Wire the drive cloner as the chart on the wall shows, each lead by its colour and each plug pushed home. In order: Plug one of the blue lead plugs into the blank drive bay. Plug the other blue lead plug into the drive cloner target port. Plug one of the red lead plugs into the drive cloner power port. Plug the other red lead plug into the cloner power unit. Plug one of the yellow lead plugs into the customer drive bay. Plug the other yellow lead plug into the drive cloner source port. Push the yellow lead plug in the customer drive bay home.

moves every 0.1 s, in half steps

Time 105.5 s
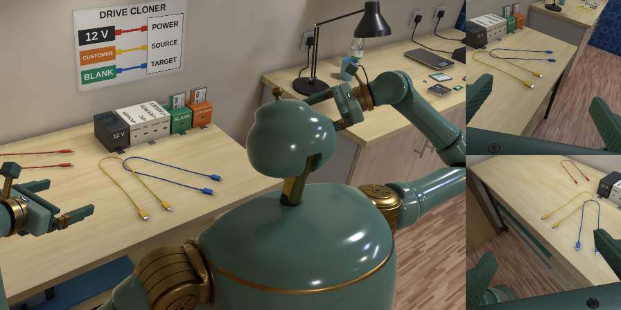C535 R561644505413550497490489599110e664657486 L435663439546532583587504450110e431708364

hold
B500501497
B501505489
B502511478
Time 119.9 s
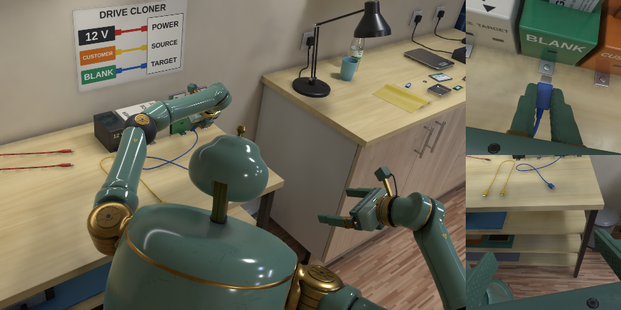C535 R581679469439550562566489574110e630685373 L488720606466583543579501561016e456679531

L481510525
hold
L497500503
hold
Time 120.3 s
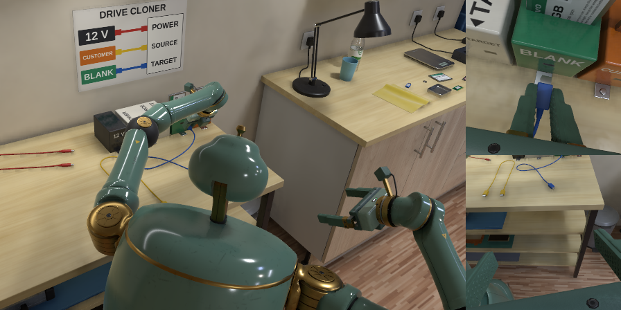C535 R581679469439550562566489574110e630685373 L486721610466583544579501561016e457681531

hold
hold
hold
L501498498
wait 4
L498502499500498500500
L497506501
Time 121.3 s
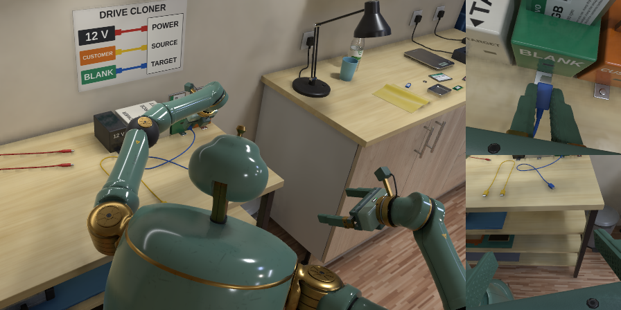C535 R581679469439550561566489574110e630685373 L486721610465583543579501561016e458681531

L495508502
L494504504
L493502506
L493500508
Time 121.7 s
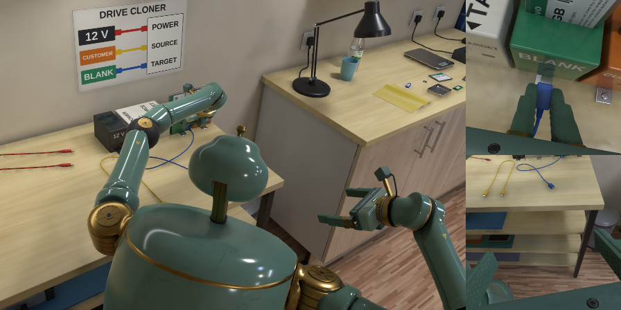C535 R581679469439550561566489574110e630685373 L484723611465583543579501562016e458682531

L493500508
L493498508
L493498508
L493498508
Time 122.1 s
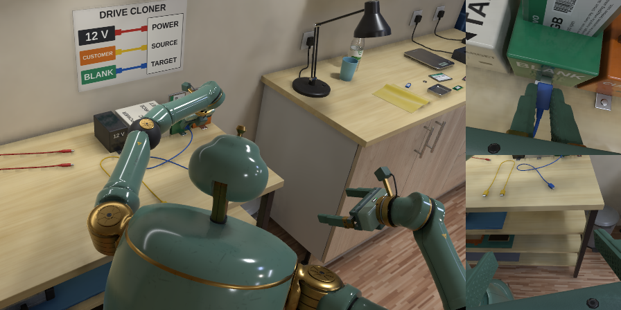C535 R581679469439550562566489574110e630685373 L483723613465583543579501561016e459683531

L493498508
L491496507502498501500
L490496509
L487496512
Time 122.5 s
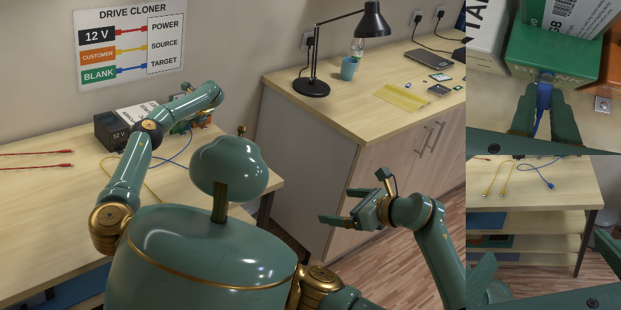C535 R581679469439550562566489574110e630685373 L483723614465584542578501562016e460683531

L486496514
L486496514504500501500
L490498509
L497498501
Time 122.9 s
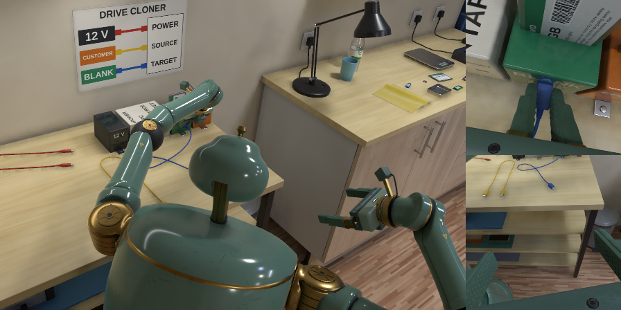C535 R581679469439550562566489574110e630685373 L482723615466584543579501562016e461684531

L500498496
L500498494
hold
hold
L499496497500500500500
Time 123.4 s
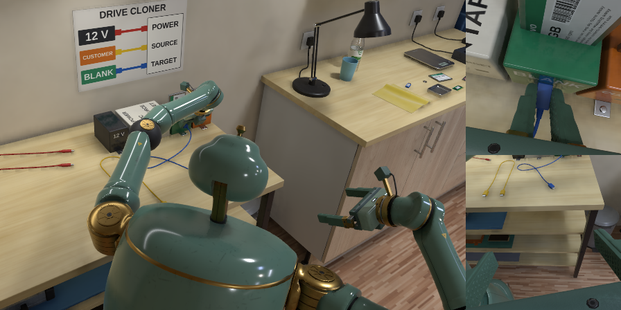C535 R581679469439550561566489574110e630685373 L482723615465583544579500561016e459684531

hold
hold
hold
L499498497
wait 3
L501498498500500500520
hold
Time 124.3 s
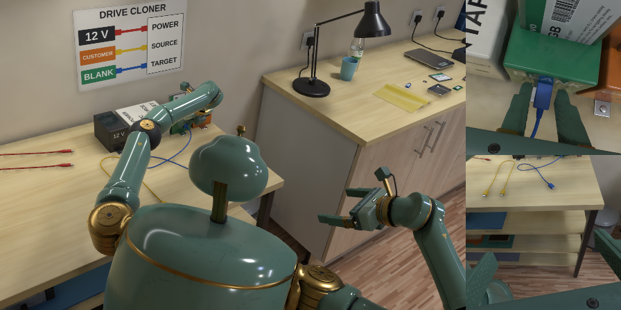C535 R581679469439550561566489574110e630685373 L482723615465583544579500561027e459684531

hold
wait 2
L502488494498504499500
L510476487498510499500
L517466479500518500500
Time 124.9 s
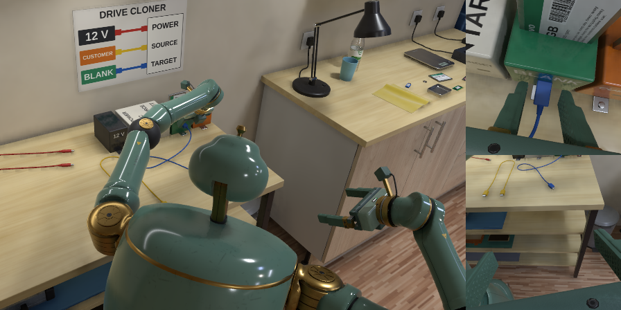C535 R581679469439550561566489574110e630685373 L483721614467583545581500559036e458682531

L523464468500524500500
L520472471498530499500
L515486480498534499500
L511498483498536499500
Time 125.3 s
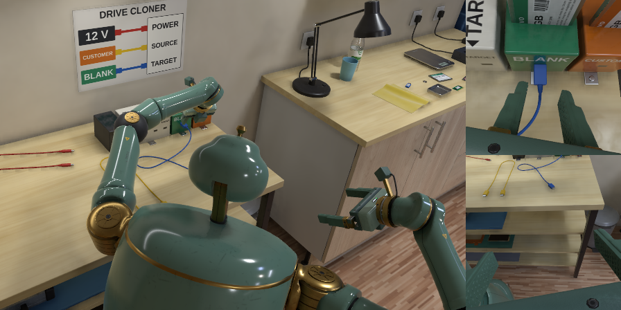C535 R581679469439550561566489574110e630685373 L487715608477583551591501541036e448678530

L513502479498538499500
L517500474498538499500
L517500473498538499500
L518500471497538501500
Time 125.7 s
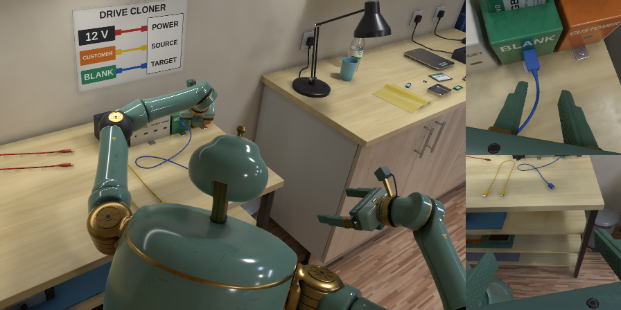C535 R581679469439550561566489574110e630685373 L490715604491583555599501515036e439679529

L518500471499540502500
L518500471500540500500
L518500471498538499500
L516502470498538499500
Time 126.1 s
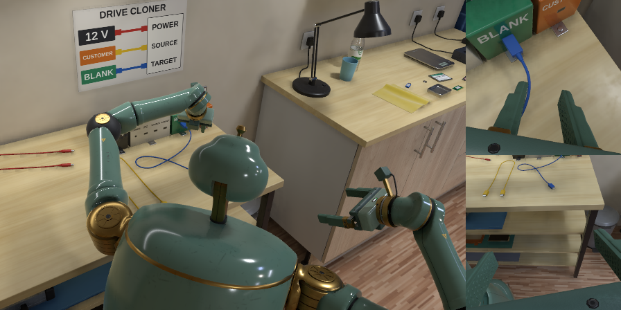C535 R581679469439550561566489574110e630685373 L494715598504583555599502490036e431680528

L519502469498538499500
L517500468498538499500
L519498469498540499500
L517500468498540499500
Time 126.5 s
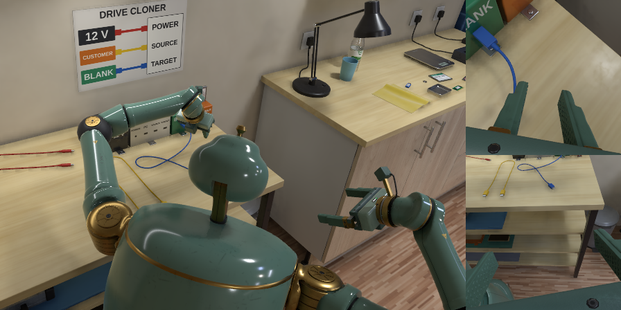C535 R581679469439550561566489574110e630685373 L498716591521584551592502460036e425682527

L517502468498538499500
L517500468498538499500
L518500466498538499500
L518498466498540499500
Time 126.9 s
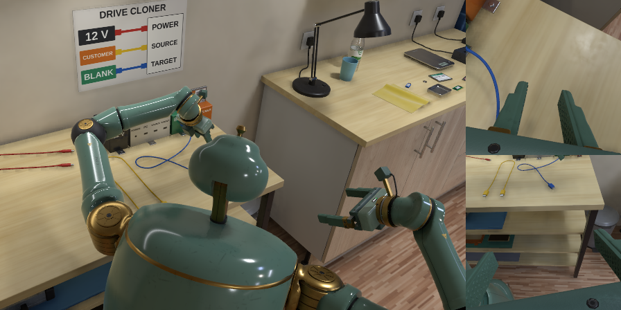C535 R581679469439550561566489574110e630685373 L501716585534584543577501436036e422684526

L516500465497540501500
L515500467500538500500
L516500465500538500500
L516500465498538499500
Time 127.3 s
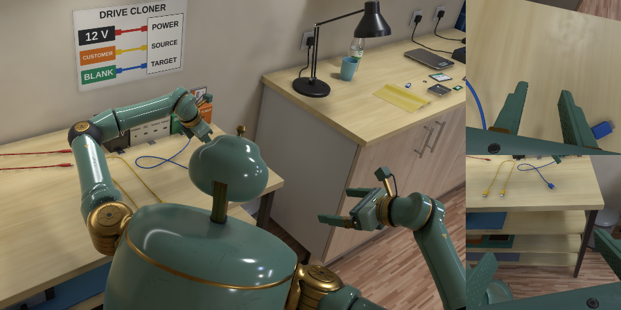C535 R581679469439550561566489574110e630685373 L505716578544584532556502417036e420686525

L516500465498540499500
L514500465498540499500
L514500465497538501500
L514500465497538501500
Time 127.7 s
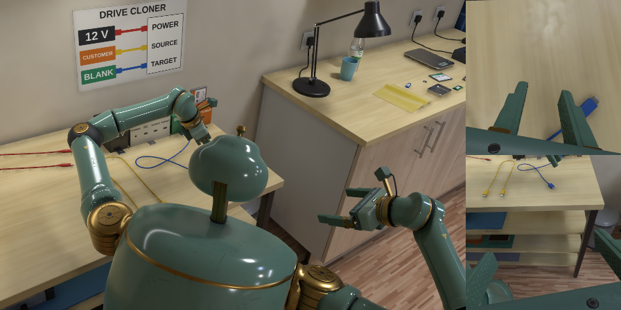C535 R581679469439550561566489574110e630685373 L508716571551584517531501405036e420687525

L514500465498538499500
L514498465498538499500
L514498465500540500500
L512500464500540500500
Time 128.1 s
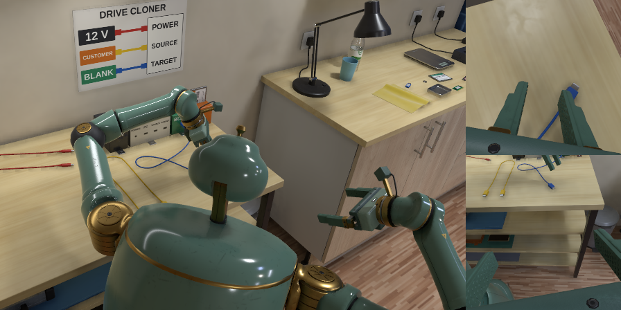C535 R581679469439550561566489574110e630685373 L511716564553584504507500400036e421687526

L512500466498538499500
L512500466497536501500
L511500468499534502500
L509500473500528500500
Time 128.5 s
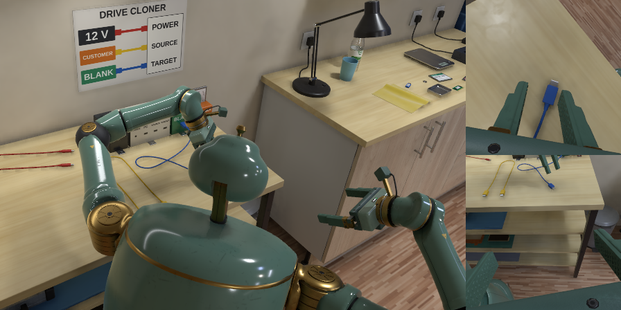C535 R581679469439550562566489574110e630685373 L513716557552585488477500403036e424687527

L505498483498520499500
L502498490498512499500
hold
hold
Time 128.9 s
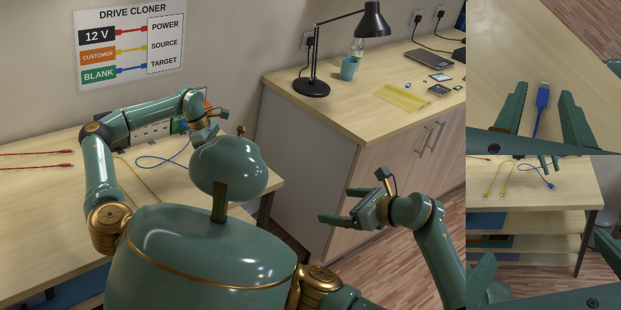C535 R581679469439550561566489574110e630685373 L514716554551584482467500406036e426687528

hold
hold
L500520496
L499542493
L497558492
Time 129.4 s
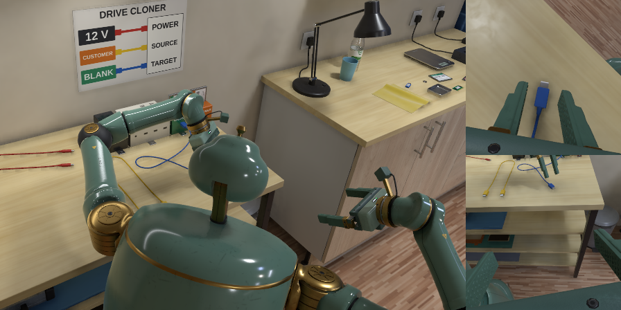C535 R581679469439550562566489574110e630685373 L514719554551584482467500405036e425690528

L497558492
L499544493
L499526497
L500512500
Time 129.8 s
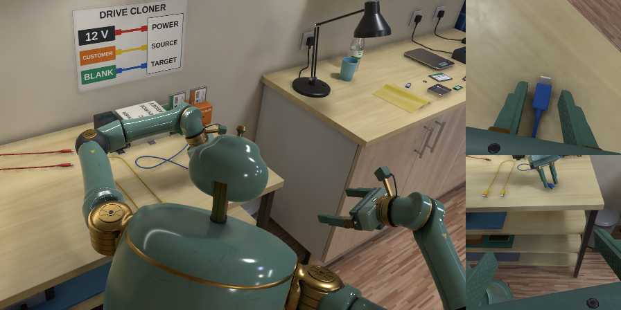C535 R581679469439550561566489574110e630685373 L514730553551584482468500405036e423694528

hold
hold
L501500498500500500464
hold
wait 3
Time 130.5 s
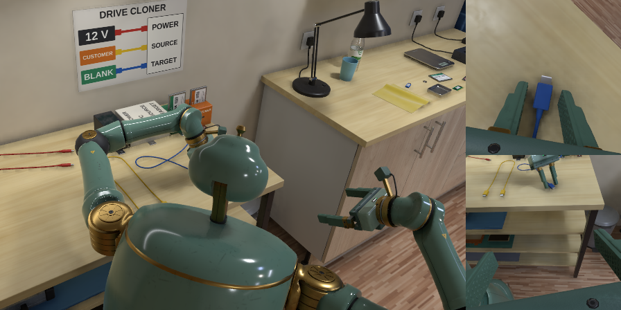C535 R581679469439550561566489574110e630685373 L514731553551584483468500405036e423695528

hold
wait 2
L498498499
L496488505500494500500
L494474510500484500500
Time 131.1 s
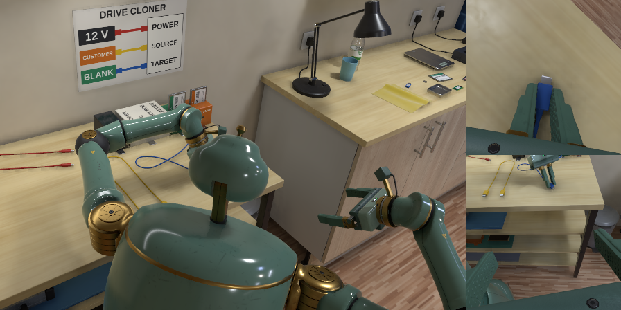C535 R581679469439550561566489574110e630685373 L514730553551584483469500405016e423694528

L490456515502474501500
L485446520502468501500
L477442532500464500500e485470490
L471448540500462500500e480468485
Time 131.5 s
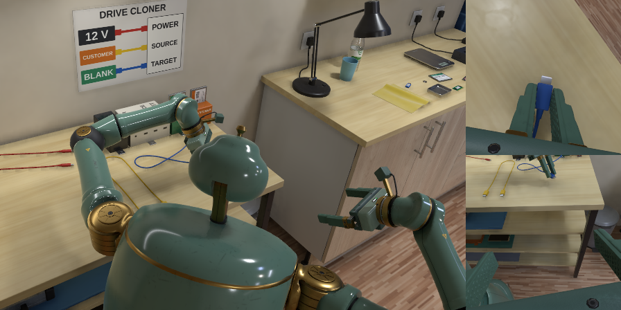C535 R581679469439550562566489574110e630685373 L510720558553585495490500401017e420690526

L475464535500462500500e485480490
L481482525502462501500e486494492
L486490518502462501500e486496492
L487492516503460499500e488496493
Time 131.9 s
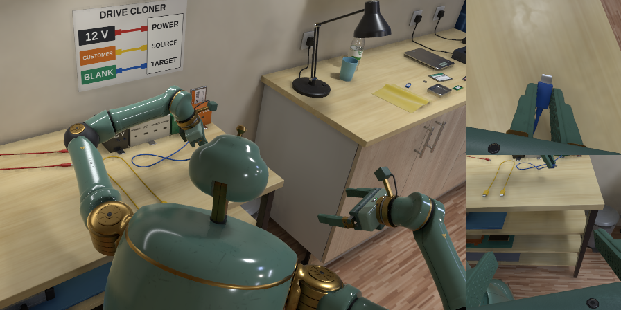C535 R581679469439550561566489574110e630685373 L506715564552585509518500402016e417687524

L486494518502460501500e490496494
L484496519500462500500e491494494
L483498521500462500500e493494495
L482496523502462501500e495494496
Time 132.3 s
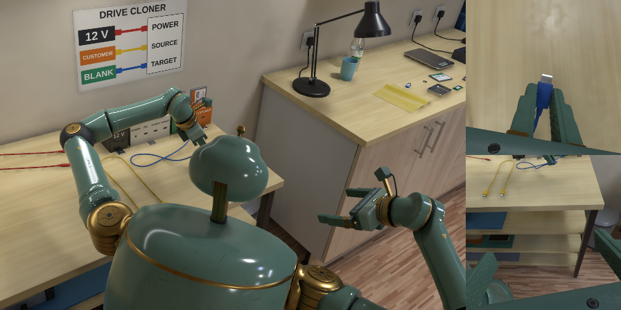C535 R581679469439550561566489574110e630686373 L504714568549585522541500409016e415686523

L480498522502462501500e495494496
L478498523500460500500e497492497
L478498523500460500500e499492497
L478498523502462501500e499492497
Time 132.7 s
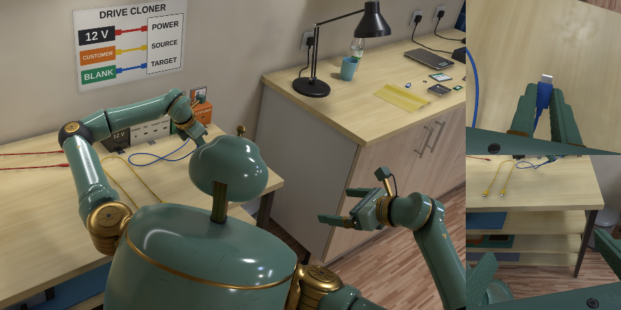C535 R581679469439550561566489574110e630685373 L499714573539585536568500426016e414685522

L478498523502462501500
L478500523502462501500
L478498523502462501500
L477498521502462501500
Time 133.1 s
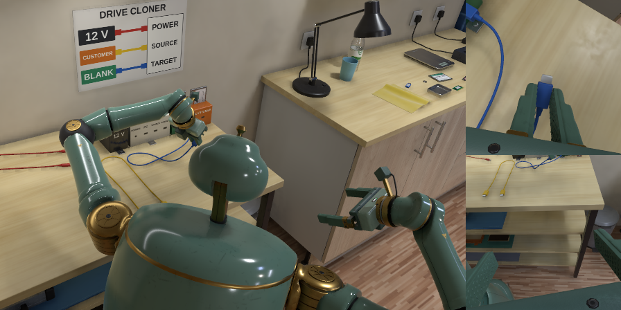C535 R581679469439550561566489574110e630685373 L494714578528584546585500447016e415683522

L477496521500460500500
L476498523500460500500
L476498523502462501500
L477498521502462501500
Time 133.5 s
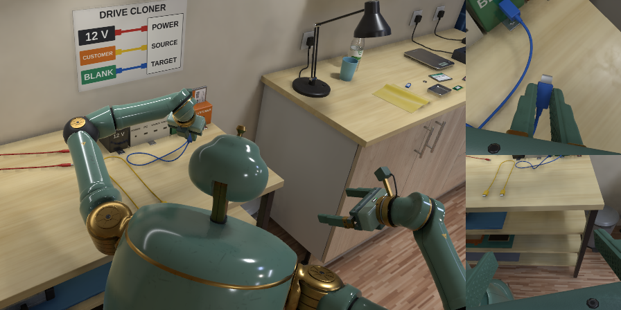C535 R581679469439550562566489574110e630685373 L490714583516584551595500470016e418681523

L475496518502460501500
L475498520502460501500
L477498521500462500500
L477498521500462500500
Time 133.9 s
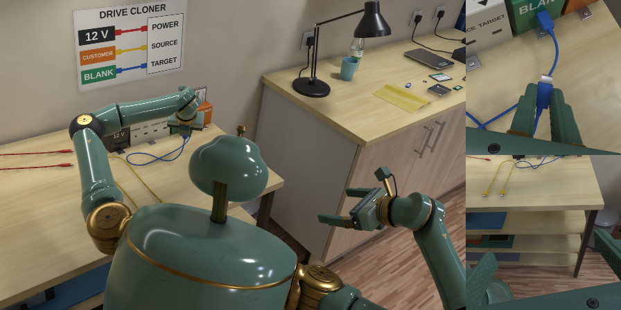C535 R581679469439550562566489574110e630685373 L485714587501584554600500498016e422679524

L477498519502462501500
L475498518502462501500
L476498516502462501500
L477496514500460500500
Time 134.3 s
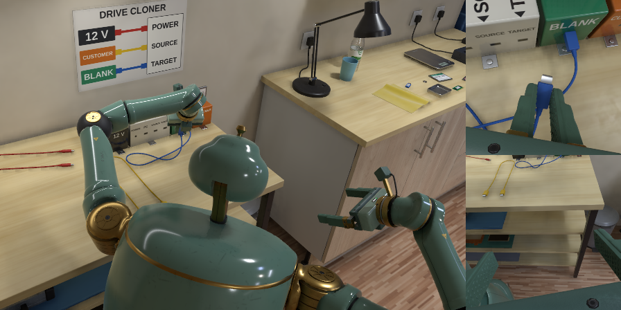C535 R581679469439550562566489574110e630685373 L480714592485584552596500528016e427677526

L480498513500460500500
L483498510502462501500
L484500509502464501500
L486502507500468500500
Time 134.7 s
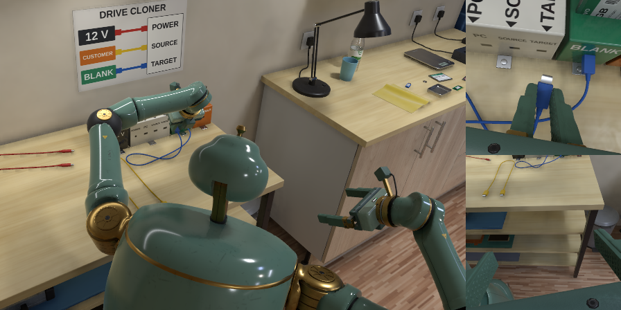C535 R581679469439550562566489574110e630685373 L476714594471584546584500554016e433676527

L483512515500478500500
L478524523
L478532522
L486532514
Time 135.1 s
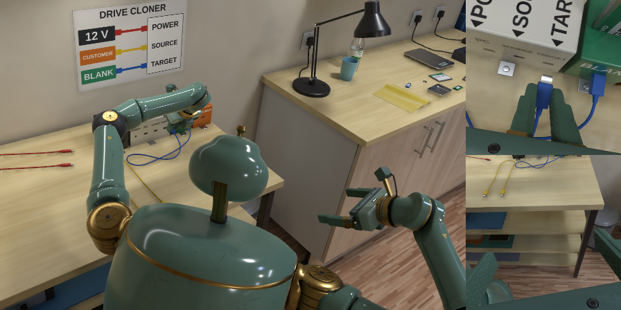C535 R581679469439550561566489574110e630685373 L473718598467584542579500562016e435678528

L496520505
hold
hold
hold
L497500501
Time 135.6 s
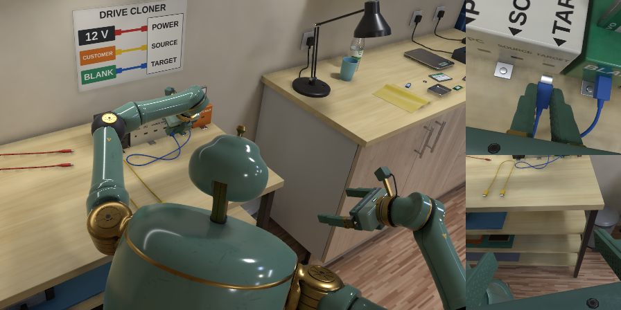C535 R581679469439550562566489574110e630685373 L472721599467584543579500561016e435680529

L497502503500498500500
L496504505500496500500
L495502507
L493500506
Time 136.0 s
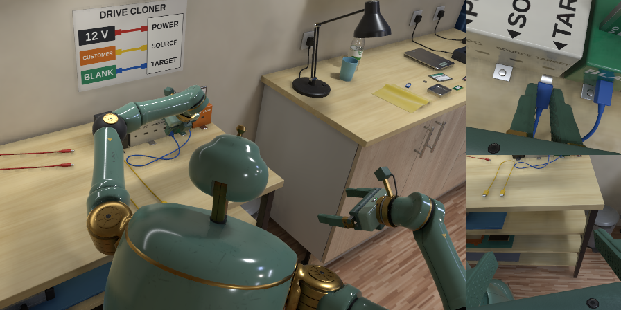C535 R581679469439550561566489574110e630685373 L471722600466584542578500563016e435680529

L493498506
L493498508
L493498508
L493498508
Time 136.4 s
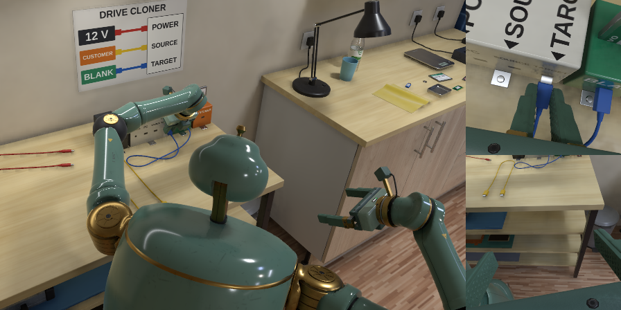C535 R581679469439550561566489574110e630685373 L470722602466584542578500563016e436681529

L493498508
L489498511
L488498514
L484498517
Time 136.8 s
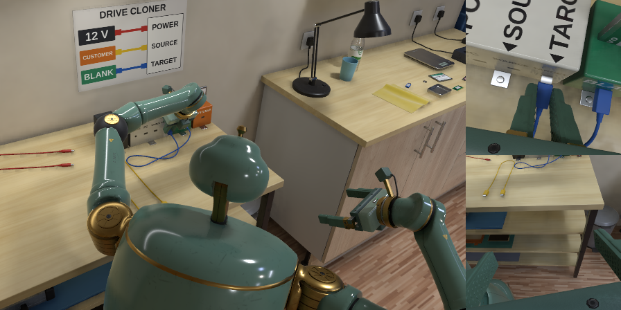C535 R581679469439550562566489574110e630685373 L470722602467585540578500563016e436681529

L483498521
L484500519
L485500516
L488500513
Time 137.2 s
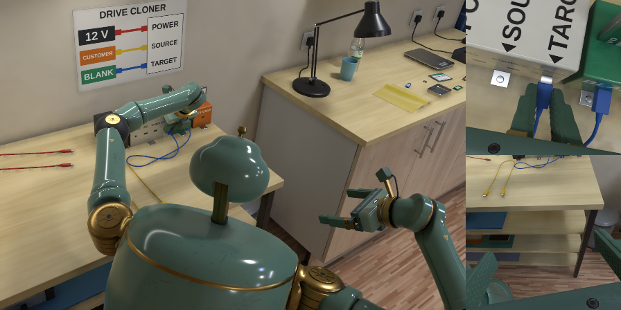C535 R581679469439550562566489574110e630685373 L470722602467586540578500563016e436681529

L490500509
L491500507
hold
hold
